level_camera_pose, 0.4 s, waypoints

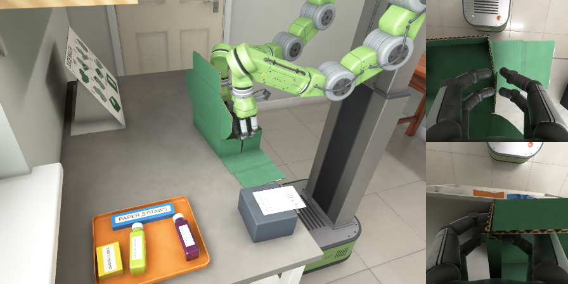R 44 644 1038, -1 100 -1, 43 0 -90, 5, tips 19 -11 129, 18 9 128, -18 9 127, -18 -12 128. L 117 558 808, 11 99 6, 36 2 -93, 13, tips 18 11 147, 18 -17 139, -18 -12 138, -18 11 138. Base. Camera 1506, 2 59 81, 100 -3 0
R511661509499600499543500410005t500500500i500500500m500500500r500500500 L529640452511599506536502407013t500500500i500500500m500500500r500500500 B500500500

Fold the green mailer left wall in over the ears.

R511662510500600500543500410000t499509495i499487492m499486491r499515492 L548640439491597522541524412063t500535501i500485492m500480493r500521493
